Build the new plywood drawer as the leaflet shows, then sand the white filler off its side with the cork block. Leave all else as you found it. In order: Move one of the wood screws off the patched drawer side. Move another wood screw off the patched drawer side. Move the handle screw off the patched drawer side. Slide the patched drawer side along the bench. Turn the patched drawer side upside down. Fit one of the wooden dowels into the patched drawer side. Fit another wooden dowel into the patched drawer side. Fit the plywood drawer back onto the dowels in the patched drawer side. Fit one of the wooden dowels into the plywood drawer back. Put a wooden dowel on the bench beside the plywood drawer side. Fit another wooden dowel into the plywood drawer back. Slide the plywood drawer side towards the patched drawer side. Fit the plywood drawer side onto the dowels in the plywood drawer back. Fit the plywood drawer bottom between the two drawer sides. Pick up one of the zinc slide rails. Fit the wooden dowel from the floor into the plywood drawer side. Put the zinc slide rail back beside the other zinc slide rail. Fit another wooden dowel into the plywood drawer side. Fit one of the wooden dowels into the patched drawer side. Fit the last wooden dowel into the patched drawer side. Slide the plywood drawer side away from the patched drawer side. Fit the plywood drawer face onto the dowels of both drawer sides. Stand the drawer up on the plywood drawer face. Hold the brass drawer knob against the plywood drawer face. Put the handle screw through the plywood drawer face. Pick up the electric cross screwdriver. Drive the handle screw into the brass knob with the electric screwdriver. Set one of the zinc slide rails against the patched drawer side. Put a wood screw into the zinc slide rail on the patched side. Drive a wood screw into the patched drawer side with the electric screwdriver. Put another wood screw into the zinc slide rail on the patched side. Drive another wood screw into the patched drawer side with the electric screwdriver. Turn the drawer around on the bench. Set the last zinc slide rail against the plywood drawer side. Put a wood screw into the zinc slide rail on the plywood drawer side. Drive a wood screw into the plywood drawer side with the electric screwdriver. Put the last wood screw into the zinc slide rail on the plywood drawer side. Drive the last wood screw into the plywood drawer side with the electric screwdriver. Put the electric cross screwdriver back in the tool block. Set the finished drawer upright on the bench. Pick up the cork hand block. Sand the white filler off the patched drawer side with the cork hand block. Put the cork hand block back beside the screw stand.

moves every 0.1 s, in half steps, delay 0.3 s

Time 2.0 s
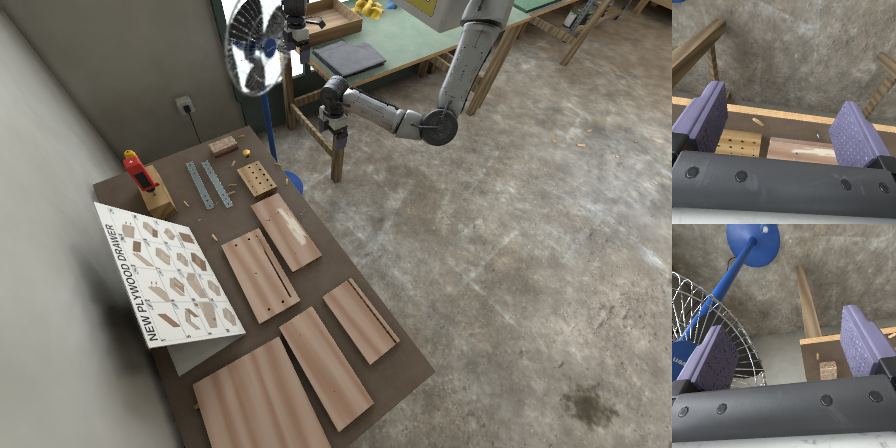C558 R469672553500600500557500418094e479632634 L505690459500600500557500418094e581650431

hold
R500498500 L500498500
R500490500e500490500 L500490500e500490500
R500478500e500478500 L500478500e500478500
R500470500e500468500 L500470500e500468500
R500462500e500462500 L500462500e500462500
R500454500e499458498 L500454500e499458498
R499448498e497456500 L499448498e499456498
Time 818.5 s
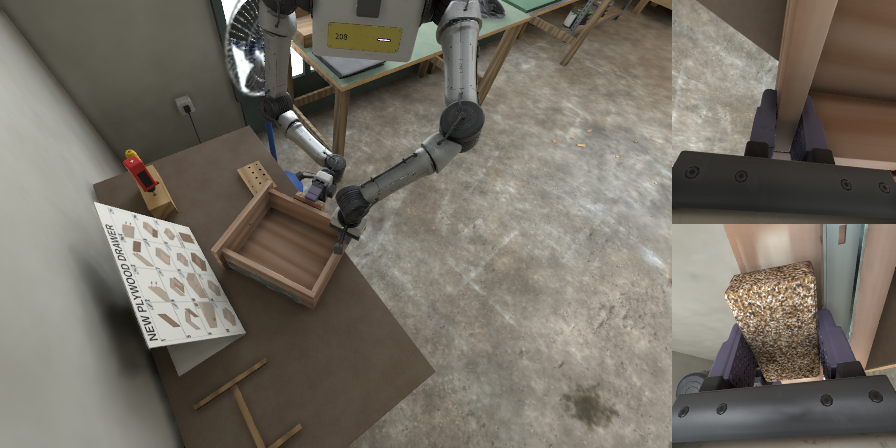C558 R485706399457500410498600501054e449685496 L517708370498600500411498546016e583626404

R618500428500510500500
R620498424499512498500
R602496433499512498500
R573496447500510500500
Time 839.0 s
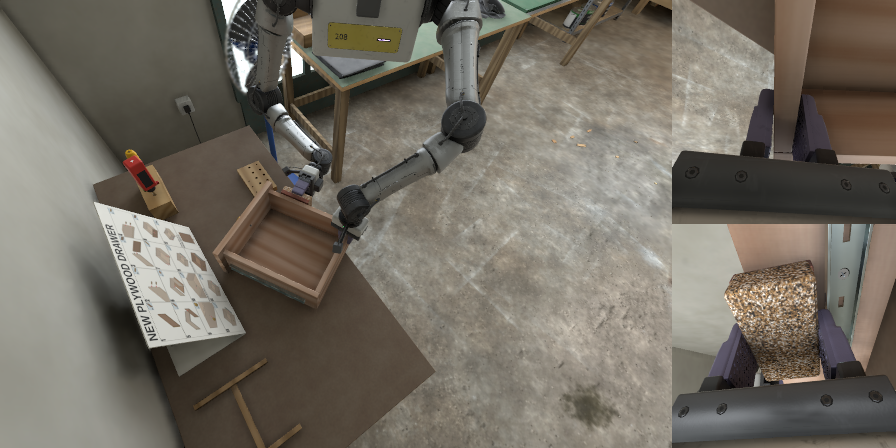C558 R477705403460500408498600501054e441683502 L518708370498600501415498553020e584626403

R507500520499502498500e499500508
R518498541499506496500
R523492555498512491500
R516472563496522478500
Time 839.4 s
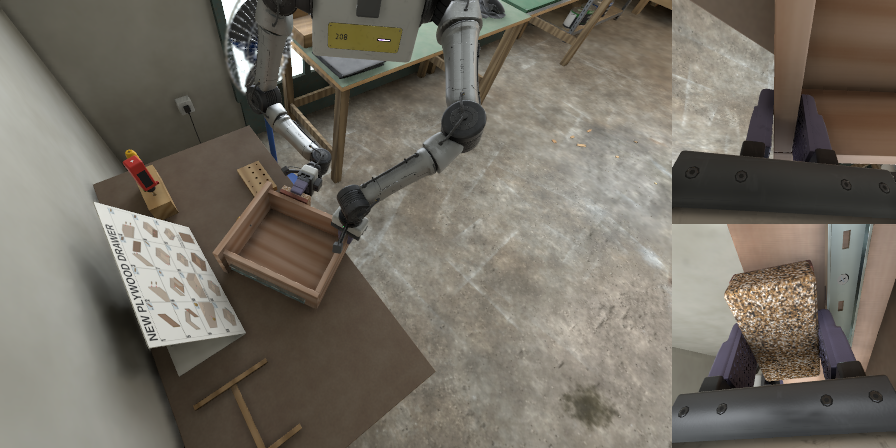C558 R476705403460500408498600501054e440683502 L518708370498600501415498553020e584626404

R505452561493532463500
R501442562490540453500
R499440563489542451500
R501440562489542451500
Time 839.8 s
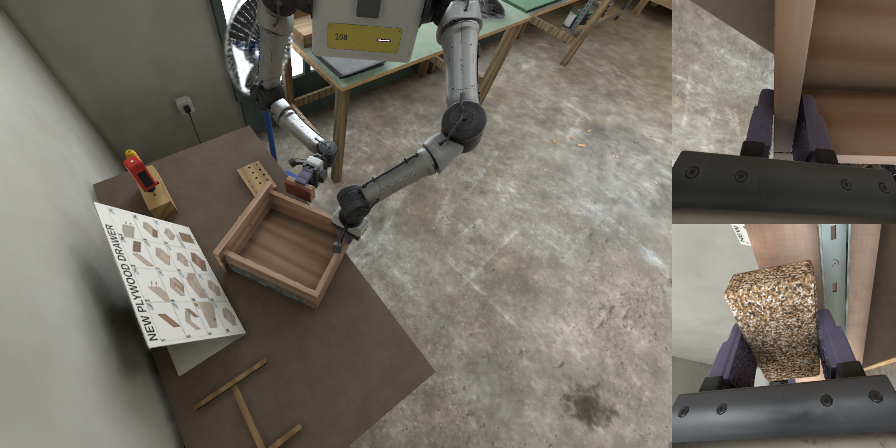C558 R480702413452502412506600499054e444683509 L518708370498600501415498553020e584626404

R501442562489540451500
R502452550490534460500e552494531
R502466536493526473500
R500482517495514486500
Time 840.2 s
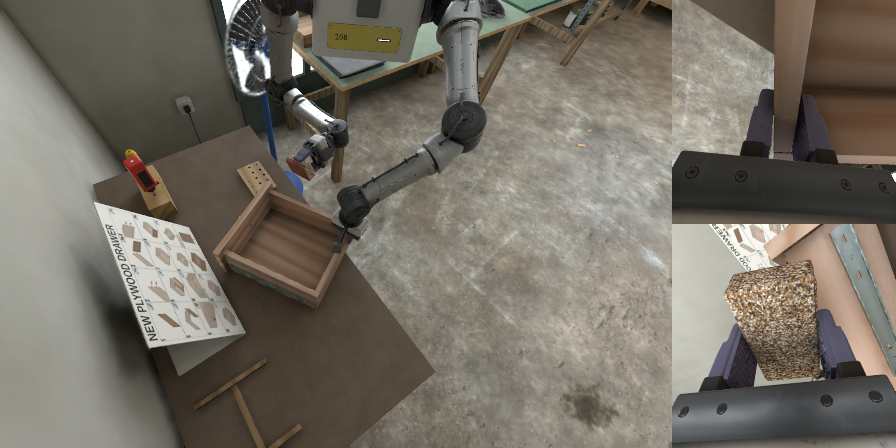C558 R479689426432518429539591486054e457683521 L518708370498600501415498553020e584626404

R500494507499504496500
hold
hold
hold
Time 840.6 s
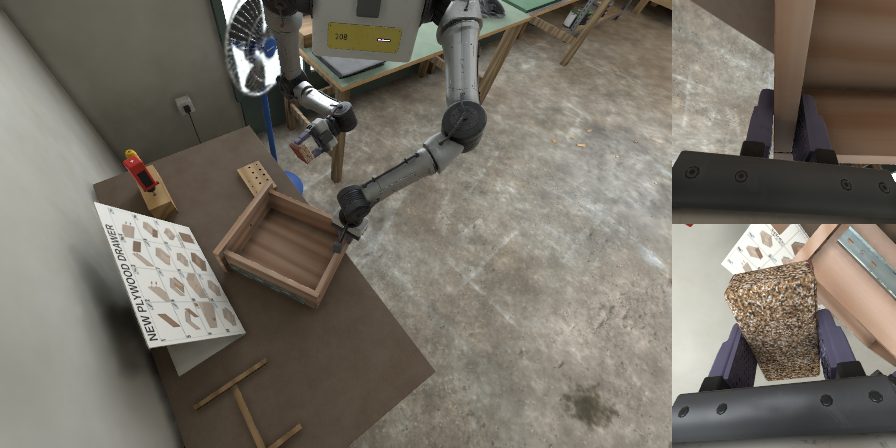C558 R480682434425530441554580473054e466682526 L518708370498600501415498553020e584626404

hold
L500500503500504500520
L500500503500498500500
L498500501500496500500
L497502502500494500500
L496502501500490500500
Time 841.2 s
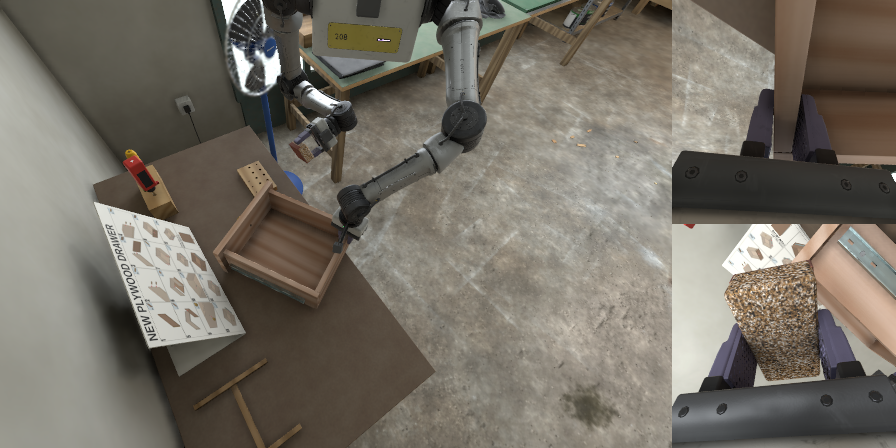C558 R480682435425531441554579472054e466682526 L518708370498600501414498552020e584626404

L497500500500490500500
L499498498500494500500
hold
L500500500
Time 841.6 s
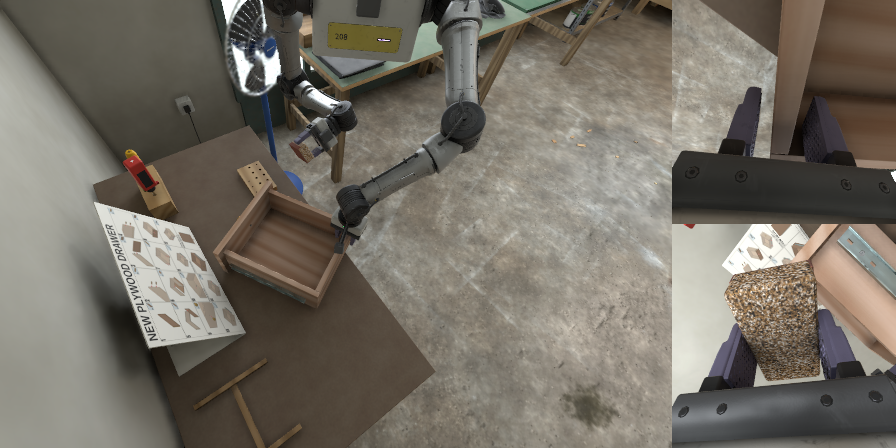C558 R480682435425531441554579473054e466682526 L518709370498600501411498546040e583626404

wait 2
R500498500 L500498500
R500492500e500492500 L500492500e499488498
R500482500e500482500 L500482500e497478500
R499472498e500470500 L500472497e497470500
R499464498e500462500 L502464499e498464501
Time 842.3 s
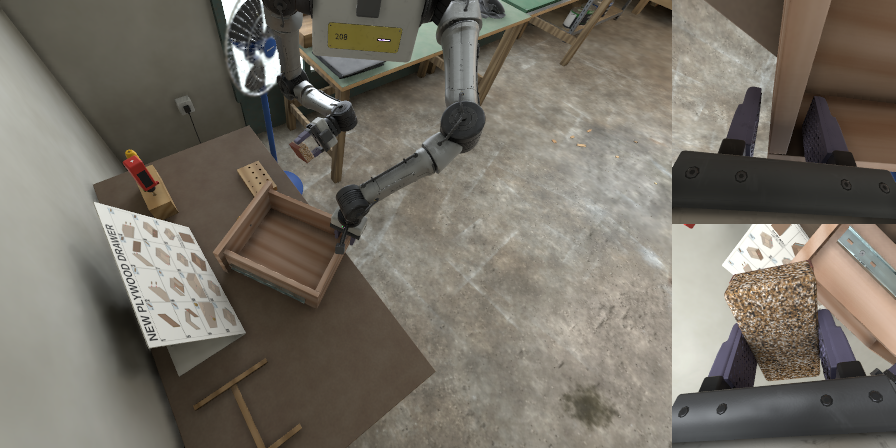C558 R480682435425531441554579473054e466682526 L517708370498600501410498544040e583626404

R500456500e500458500 L500456500e500458500
R501450502e502458499 L500450500e502452499
R500448500e502458499 L500448500e503452498
R500450500e502458499 L500450500e502454499
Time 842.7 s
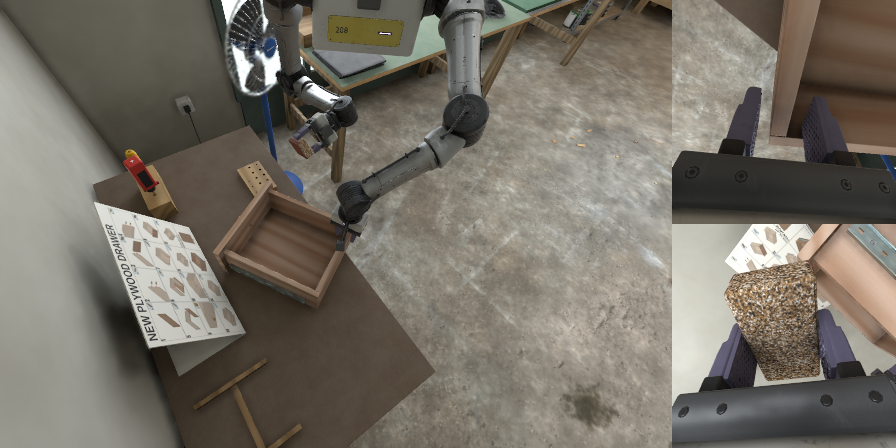C558 R479676435425531441554579473054e466676526 L518703370498600501410498544040e583620404

R500456500e502458499 L500456500e500458500
R500460500e500458500 L500460500e498460501
R500460500e500458500 L500460500e498458501
R500458500e500458500 L500458500e500458500
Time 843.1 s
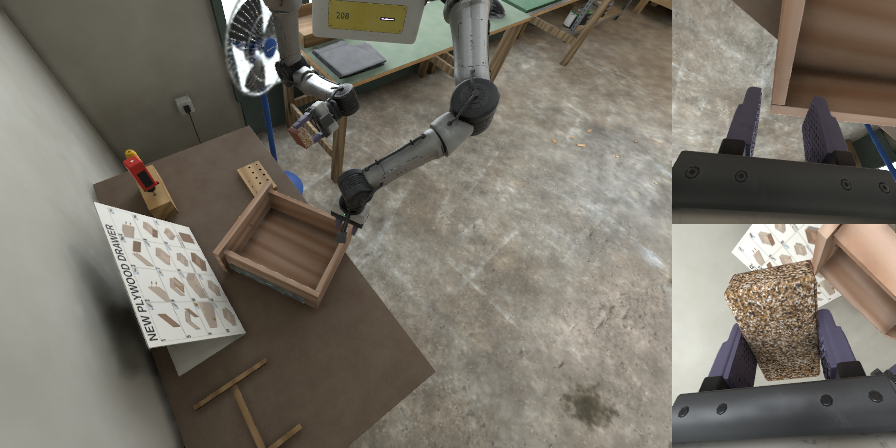C558 R480665435425531441554579473054e466667526 L517692370498600501410498544040e584610403

R500460500e500458500 L500458500e500458500
R500458500e500458500 L500458500e500458500
R500458500e500458500 L500460500e498458501
R500456500e500458500 L500458500e500458500
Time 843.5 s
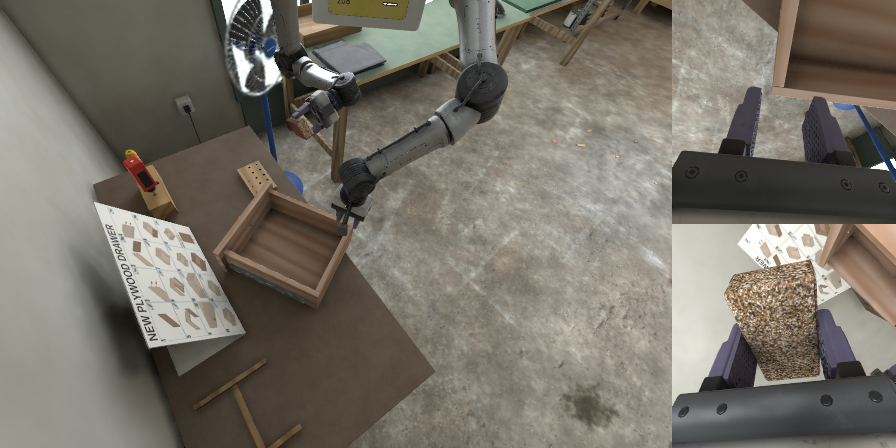C558 R480656435425531441554579473054e466658526 L517683370498600501410498544040e584601403

R500460500e500458500 L500460500e498460501
R500458500e500458500 L500458500e500458500
R500456500e500458500 L500456500e500456500
R500456500e500458500 L500456500e500456500
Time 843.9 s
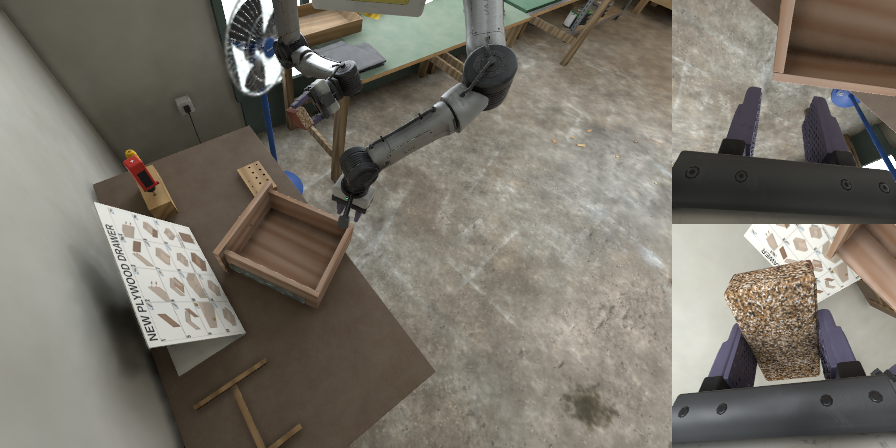C558 R480647435425531441554579473054e466649526 L517674370498600501410498544040e584592403

R500458500e500458500 L500458500e500458500
R500460500e500458500 L500460500e498460501
R500458500e500458500 L500458500e500458500
R500460500e500458500 L500460500e498460501
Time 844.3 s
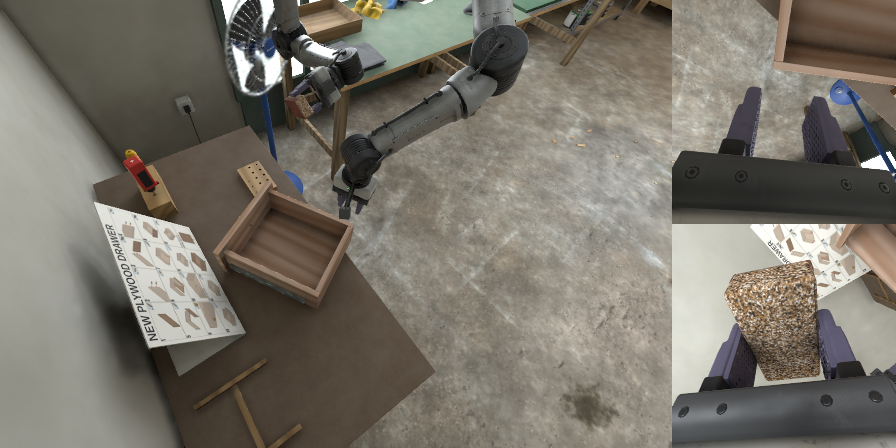C558 R480638435425531441554579473054e466640526 L517665370498600501410498544040e584582403

R500460500e500458500 L500458500e498458501
R500458500e500458500 L500458500e500458500
R500458500e500458500 L500458500e500458500
R500462500e498458501 L502464499e498462501
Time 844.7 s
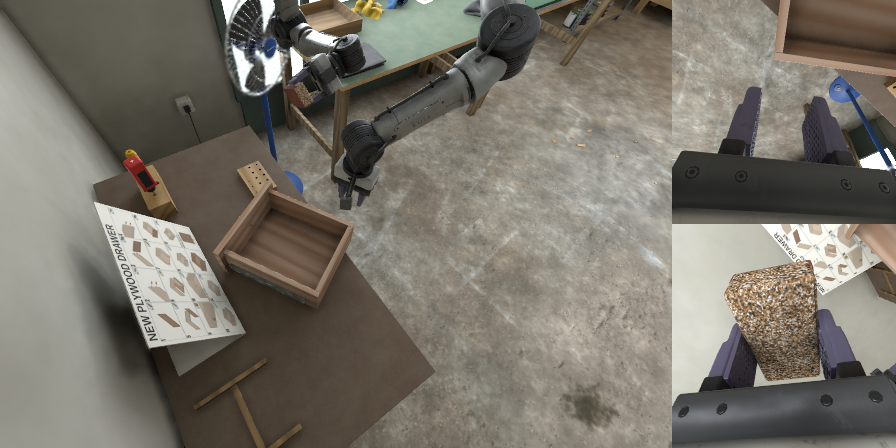C558 R480629435425531441554579473054e466631526 L517656370498600501410498544040e584574403

R500470500e496458501 L500472500e494466502
R500480500e497470500 L500480500e494476502
hold
hold
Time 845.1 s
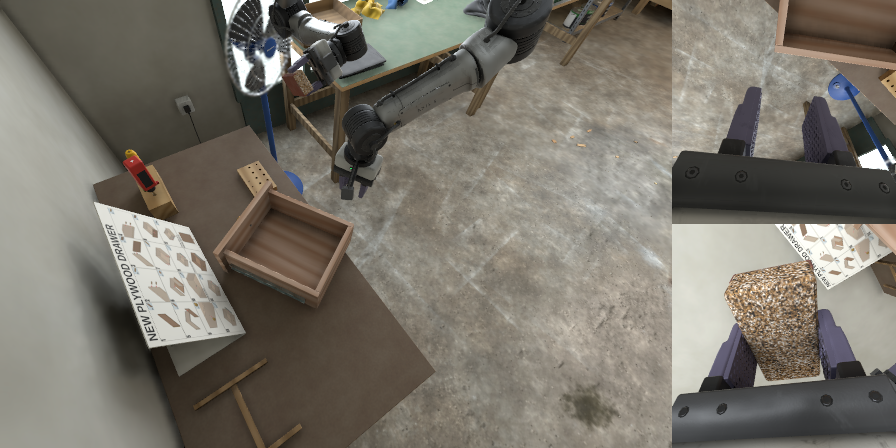C558 R480620435425531441554579473054e466622526 L518647370498600501410498544040e584565403

L500498500
hold
hold
R486508501512492503500
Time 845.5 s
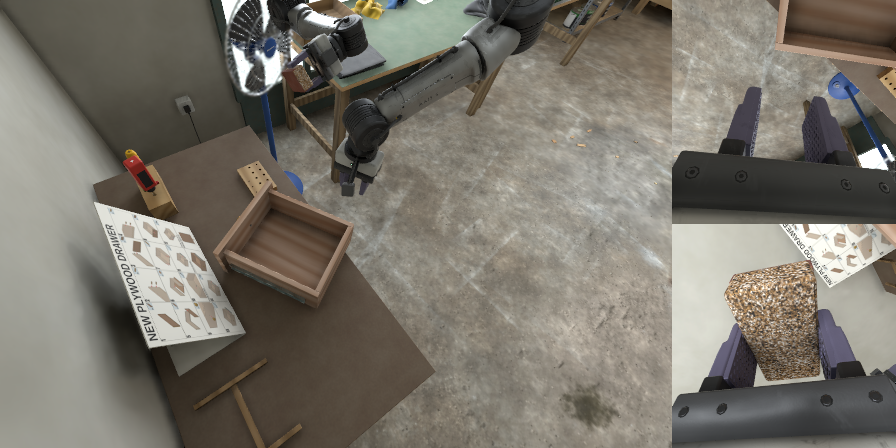C558 R480618435425531441554579473054e465618526 L518645370498600501410498544040e583562404

R470522502526484508500
R452536506542474514500
R442544505552468517500
R435550506557464517500e410482506
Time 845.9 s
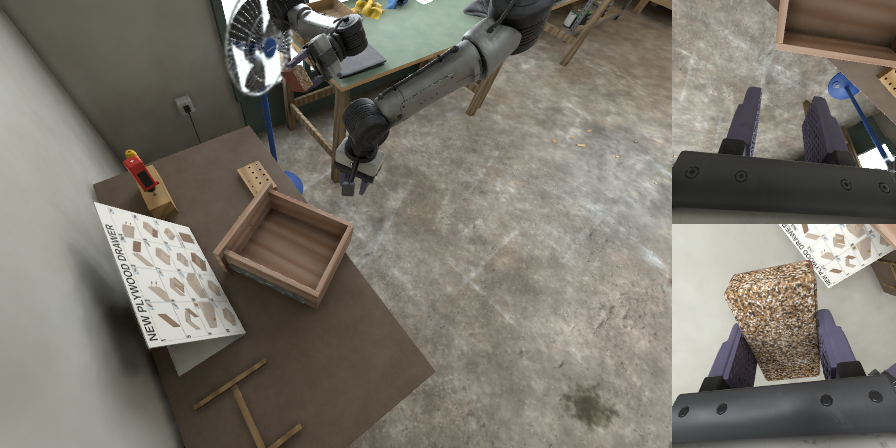C558 R479619435426532441554581476054e464618526 L518644370498600501410498544040e583562404

R433552507559464516500e404478501
R430552509559464513500e402474495
R430554509559462513500
R427556509558462512500
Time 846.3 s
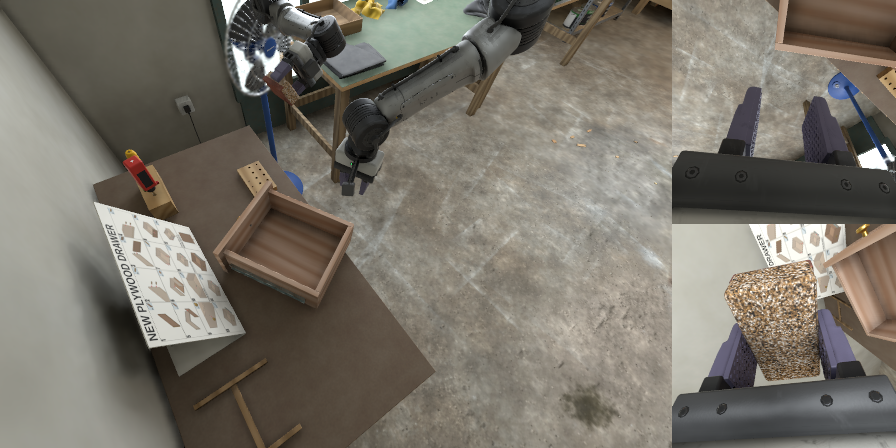C558 R467628436435546439545587518054e449615529 L518644370498600501410498544040e583562404

R424558511559462509500
R422558512558460505500
R418560513558460502500
R418562513556462499500
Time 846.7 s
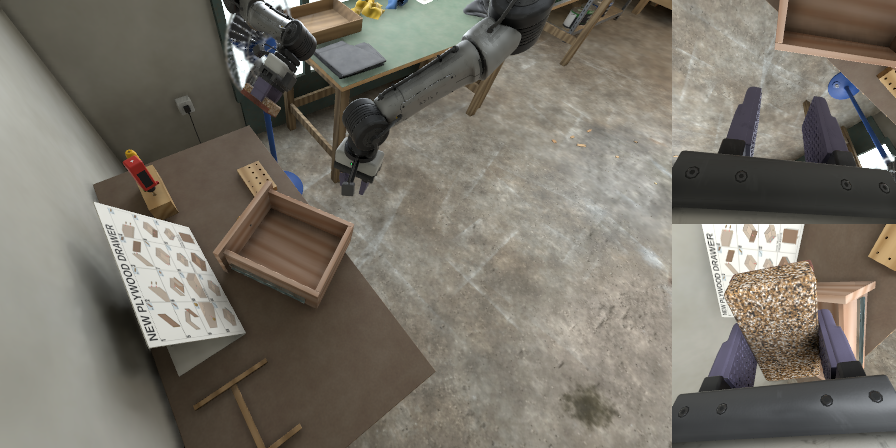C558 R452640438446565447524573564054e427609527 L518644370498600501410498544040e583562404

R416562514554462495500 L500500500
R416562514548464492500
R416562514545466490500
R424564521541470488500
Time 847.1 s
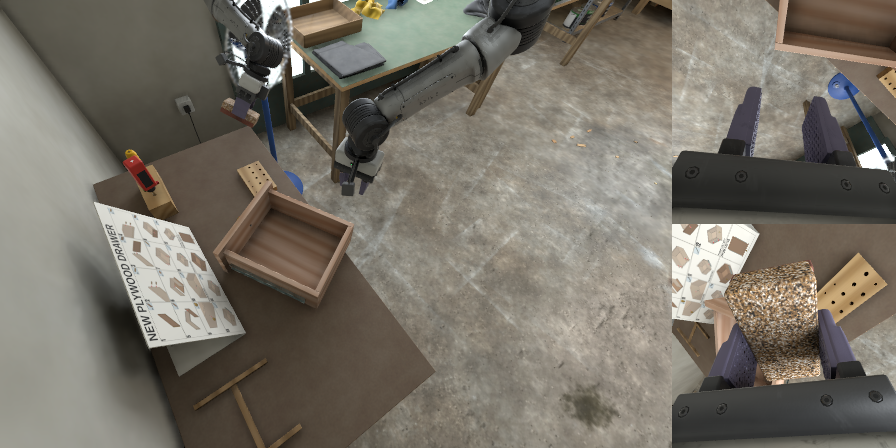C558 R434653440457583465499539592054e407597521 L517644370498600501410498544040e583562404

R435566530535472484500
R452572546530474483500
R465578558524476482500
R476582565520480483500
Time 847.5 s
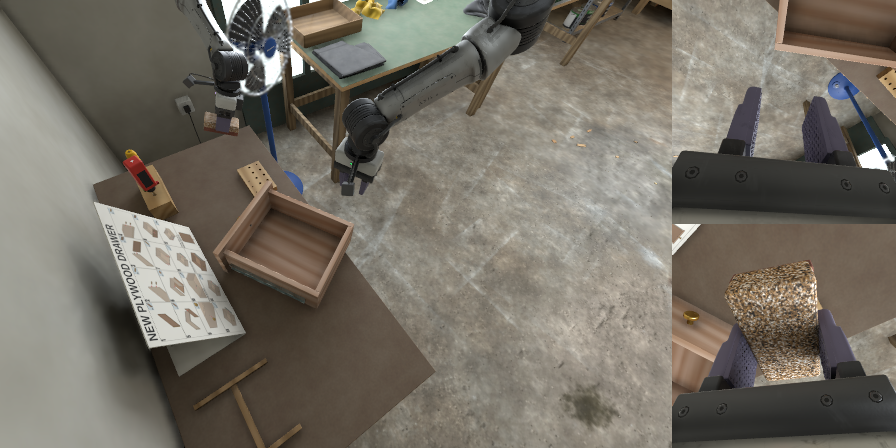C558 R417667444470594485475507597054e393586512 L517644370498600501410498544040e583562404

R476582565517482483500
R476582562511484482500
R475580561505486484500
R475580561501488487500
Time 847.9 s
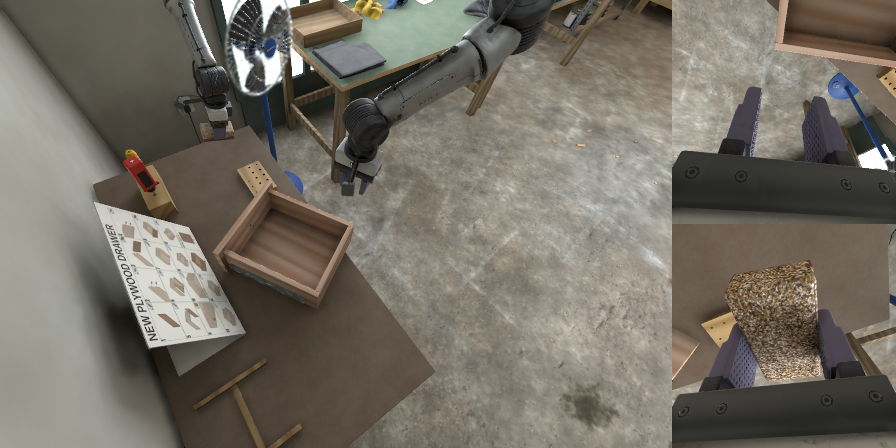C558 R408684455483599500458493591054e391583510 L517644370498600501410498544040e583562404

R475582561497488490500
R474580556494490492500
R475574551494494495500
R483560535496496498500
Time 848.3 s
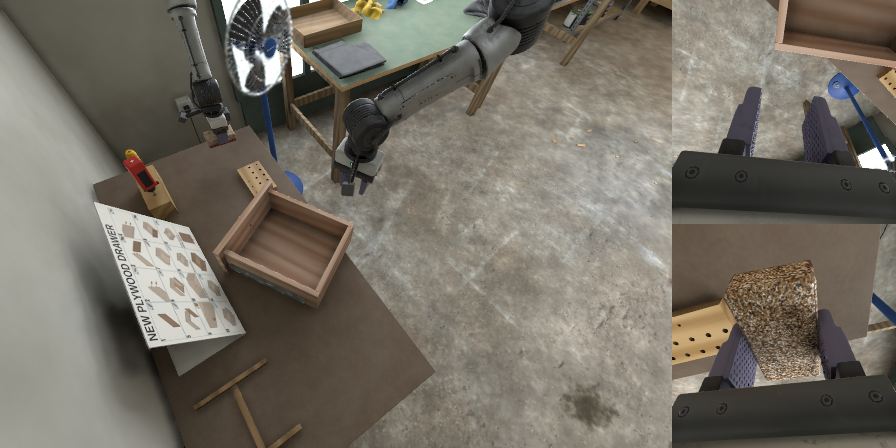C558 R403702468495600504448494585054e395588510 L517644370498600501410498544040e583562404

R492546516
R498538504500498500500
R498534501
R500520500
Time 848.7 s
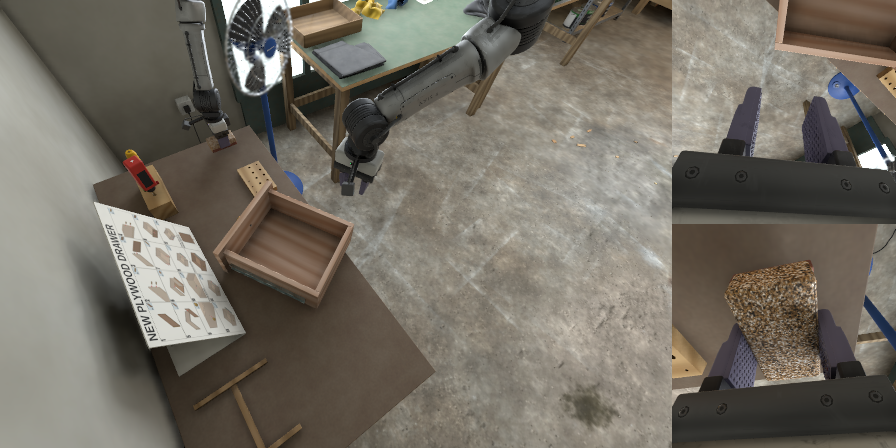C558 R398718479500600500443500582054e402596509 L517645370498600501410498544040e583562404

hold
hold
R500500500
hold
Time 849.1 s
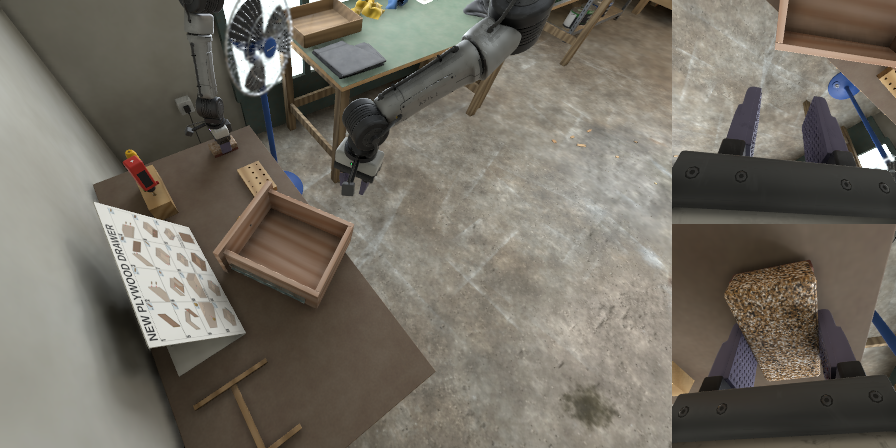C558 R398725479500600500443500582054e407601505 L518644370498600501410498544040e583562404

R500500500499500498526
hold
hold
hold
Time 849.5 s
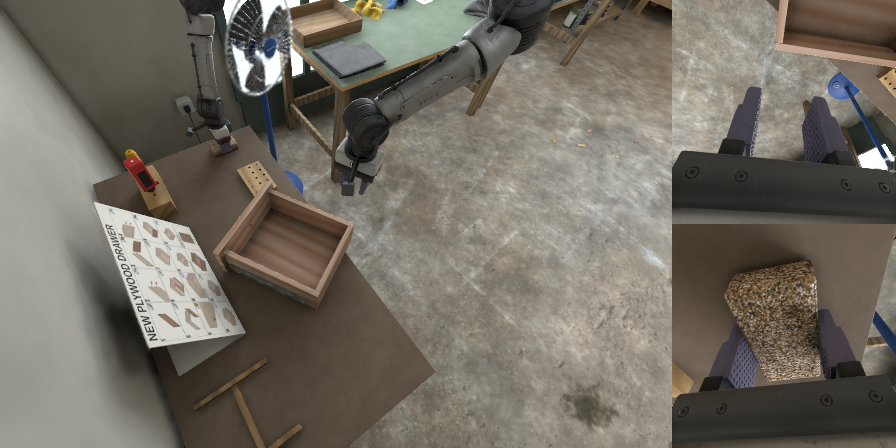C558 R398725479500600500443500582054e408601505 L518644370498600501410498544040e583562404

hold
hold
hold
hold
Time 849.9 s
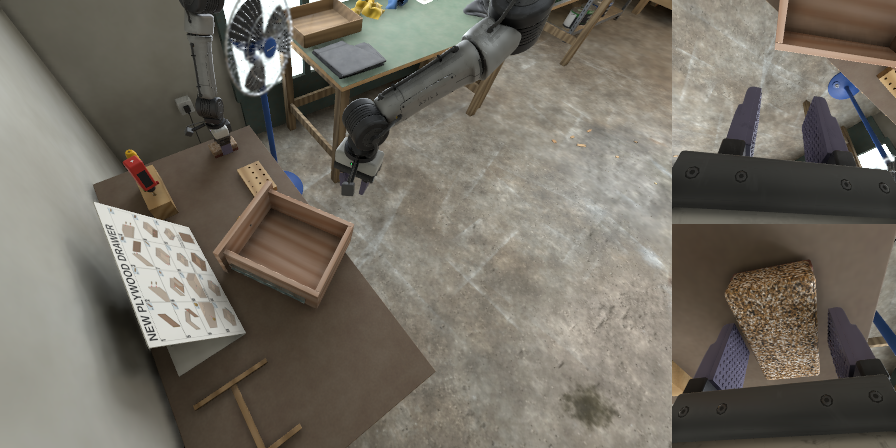C558 R398725479501600500443501582077e407601505 L517644370498600501410498544040e583562404

R500490500
R500472500
R498448501e459456535
R498424501
R498410501
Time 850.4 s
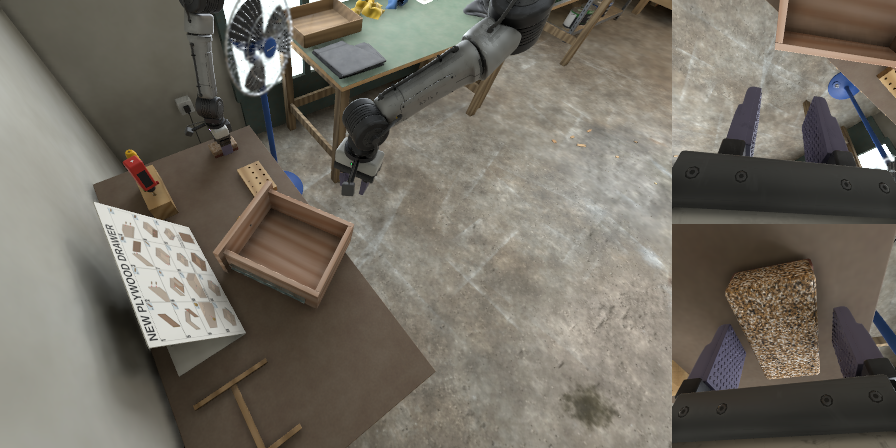C558 R398725479501600500443501582080e407601505 L518644370498600501410498544040e583562404

R500406500
R502418499
R503438500
R503462500
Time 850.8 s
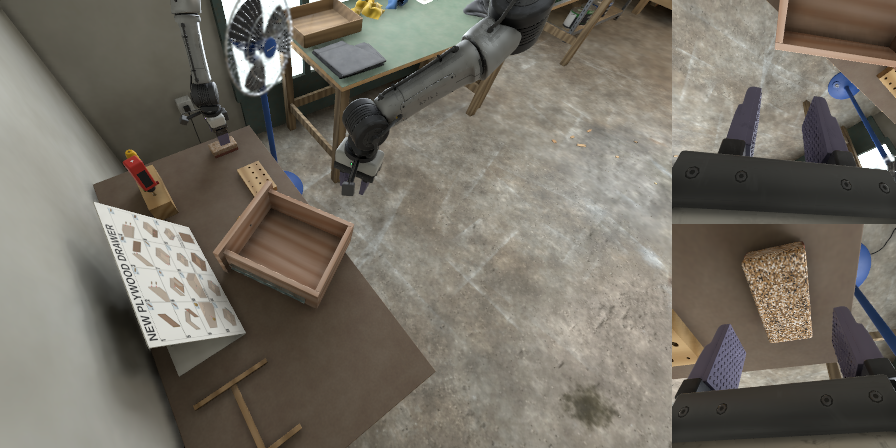C558 R398709479500600499443501582080e396588513 L518644370498600501410498544040e583562404

R501484502
R500496500
hold
hold
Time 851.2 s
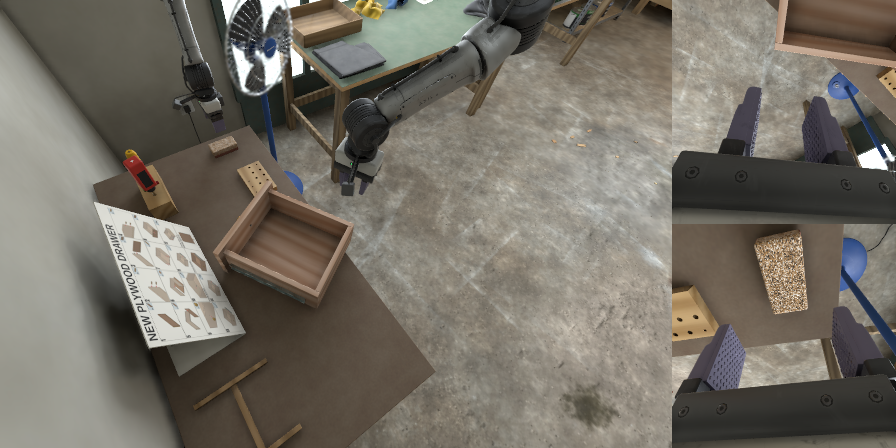C558 R398695479500600499443501582080e388576515 L517644370498600501410498544040e583562404

hold
hold
hold
hold
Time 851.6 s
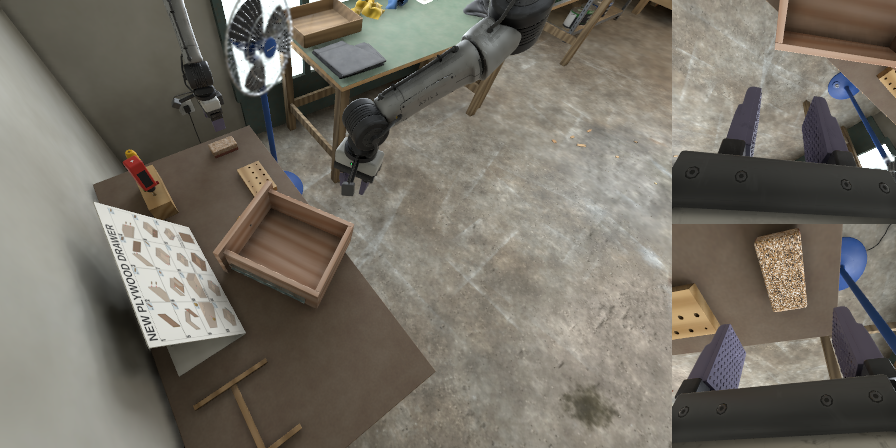C558 R398695479501600499443501582080e387576515 L517644370498600501410498544040e583562404

hold
hold
hold
hold
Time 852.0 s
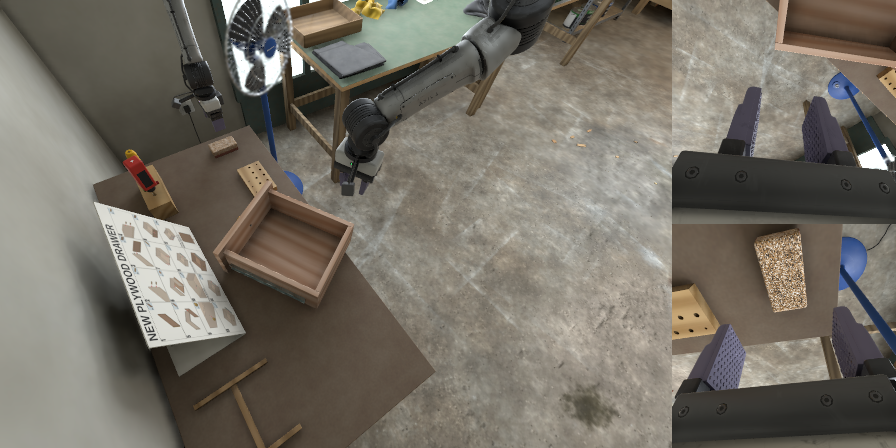C558 R398695479501600499443501582080e387576515 L517644370498600501410498544040e583562404

done
